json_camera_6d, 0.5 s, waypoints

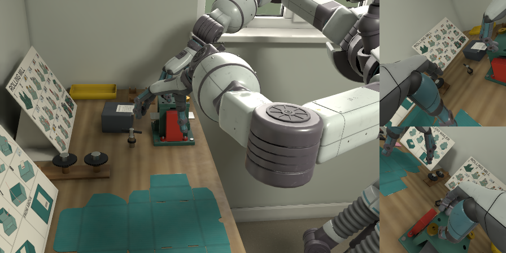R -48 -110 1449, -8 89 45, -88 14 -44, 38, tips 15 32 152, 34 90 154, 9 90 154. L -82 -20 1224, -18 84 51, 91 33 -23, 119, tips 21 13 152, 34 -129 154, 9 -130 155. Base. Camera 758, 5 -88 -47
{"right": {"position": [-0.048, -0.110, 1.449], "rotation": [0.458, 0.432, -0.777, -0.885, 0.138, -0.445], "gripper": 0.038, "thumb": [0.015, 0.032, 0.152], "index": [0.034, 0.090, 0.154], "middle": [0.009, 0.090, 0.154]}, "left": {"position": [-0.082, -0.020, 1.224], "rotation": [0.366, -0.421, 0.830, 0.914, 0.331, -0.235], "gripper": 0.119, "thumb": [0.021, 0.013, 0.152], "index": [0.034, -0.129, 0.154], "middle": [0.009, -0.130, 0.155]}, "base": [0.000, 0.000, 0.000]}

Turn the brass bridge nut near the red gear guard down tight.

{"right": {"position": [-0.032, -0.097, 1.429], "rotation": [0.449, 0.435, -0.780, -0.889, 0.135, -0.437], "gripper": 0.050, "thumb": [0.026, 0.021, 0.154], "index": [0.034, 0.090, 0.154], "middle": [0.009, 0.090, 0.154]}, "left": {"position": [-0.082, -0.021, 1.224], "rotation": [0.362, -0.420, 0.832, 0.916, 0.326, -0.234], "gripper": 0.119, "thumb": [0.021, 0.011, 0.153], "index": [0.033, -0.129, 0.154], "middle": [0.009, -0.131, 0.155]}, "base": [0.000, 0.000, 0.000]}
